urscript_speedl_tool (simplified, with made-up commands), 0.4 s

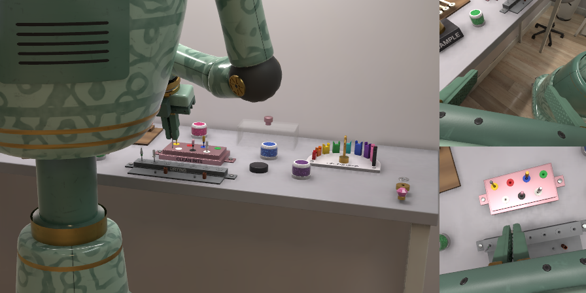R -97 474 1553, 10 93 36, 96 0 -27, 4. L -467 493 1423, 73 63 27, 18 20 -96, 110. Base. Camera 554, 1 31 95, 100 -2 0

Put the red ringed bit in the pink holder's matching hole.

right: speedl(in_tool([0.158, 0.020, 0.089, 0.00, 0.00, 0.00]), a=5)
right: rq_move(255)
left: speedl(in_tool([0.000, 0.000, 0.000, 0.00, 0.00, 0.00]), a=5)
left: rq_move(0)
set_base([0.000, 0.000, 0.000])
